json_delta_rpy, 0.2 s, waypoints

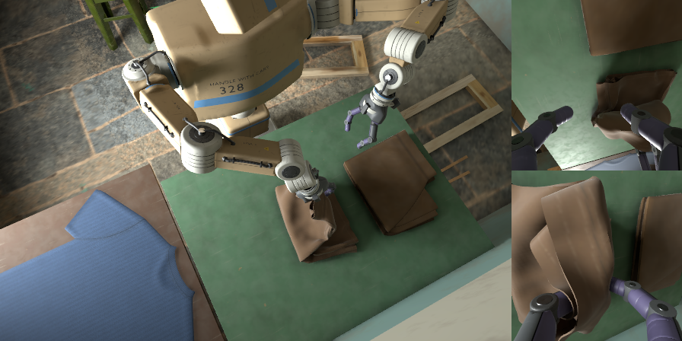R 485 53 142, 14 38 -92, 8 92 39, 2, tips 0 -1 143, 0 18 145. L 373 222 199, 17 -34 -92, 98 -5 20, 53, tips 0 35 146, 0 -34 147. Base. Camera 635 -254 1159, -29 15 -94, 44 90 1

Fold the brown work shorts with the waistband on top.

{"right": {"position": {"x": 1.2, "y": 16.2, "z": -15.3}, "rotation": {"roll": 1.1, "pitch": -1.1, "yaw": 0.0}, "grip": 0.00, "thumb": {"thumb_x": 0.0, "thumb_y": 17.2, "thumb_z": -10.7}, "index": {"index_x": 0.0, "index_y": -31.0, "index_z": -16.1}}, "left": {"position": {"x": -0.1, "y": -0.3, "z": 0.1}, "thumb": {"thumb_x": 0.0, "thumb_y": 0.2, "thumb_z": 0.0}, "index": {"index_x": 0.0, "index_y": -0.2, "index_z": 0.0}}, "base": {"forward": 0.1, "left": 0.0, "turn_left": 0.0}}
